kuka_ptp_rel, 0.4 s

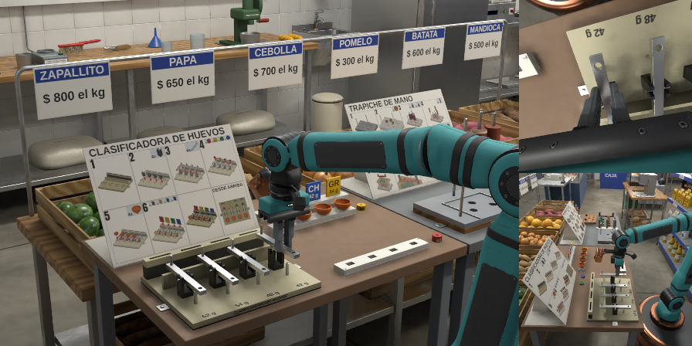R joints -21 -14 116 0 77 14, 478 163 85, 1 1 -100, -13 99 1, 15. Camera -842 872 767, 85 -42 -32, -44 -90 0

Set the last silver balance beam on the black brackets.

PTP_REL {A1 -0.08, A2 0.15, A3 0.86, A4 0.00, A5 -1.01, A6 0.08}
GRIP(0.1)
